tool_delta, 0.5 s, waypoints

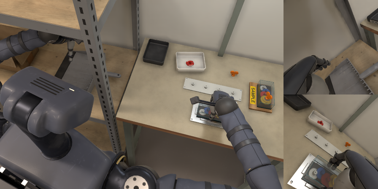R 281 936 513, 0 100 0, 28 0 96, 50, tips 16 12 125, 24 77 125, 7 77 125, -10 43 56, -22 42 51. L -289 882 784, 0 100 0, -28 0 -96, 96, tips 15 12 123, 21 -106 124, 4 -106 125, -12 -107 122, -28 -104 102. Camera 982, 0 85 53, 100 0 0

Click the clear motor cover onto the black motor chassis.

R500500508500500500485t504542488i498478495m499480493r500500500l500500500 L500500500500500500500
